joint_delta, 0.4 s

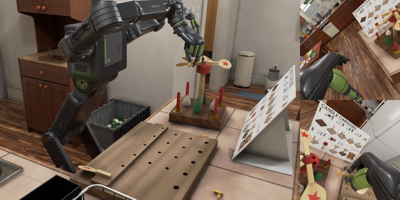R joints 122 28 -99 99 82 -87 84, 513 -89 283, 1 1 -100, 97 -24 1, 1, tips 15 34 124, 16 56 126, 6 45 63, -10 43 56, -22 41 51. L joints 120 83 -71 125 96 -100 42, 340 341 321, 0 0 -100, -100 0 0, 96, tips 15 12 123, 21 -106 124, 4 -106 125, -13 -107 122, -28 -104 102. Torso joints 459. Base. Camera 813 -1186 563, -37 85 -37, 91 41 3

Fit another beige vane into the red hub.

R466409544401502560376499t501513495i502487495m500500500r500500500l500500500 L501499500501501499502500 B500500500
